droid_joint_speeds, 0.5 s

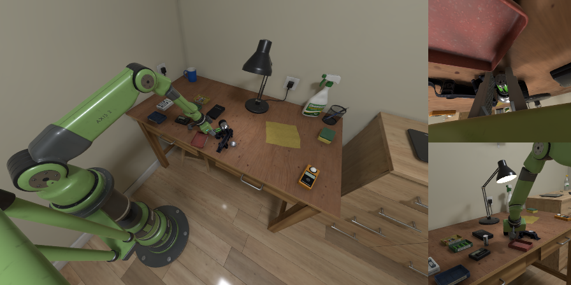R joints 8 68 80 -73 18 90, 570 -139 8, 39 -31 -87, 62 79 0, 23. Camera 66 -441 631, 55 32 -77, 51 -86 0

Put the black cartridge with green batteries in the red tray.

[-0.01, -0.01, 0.03, -0.08, -0.01, 0.10, 1.00]
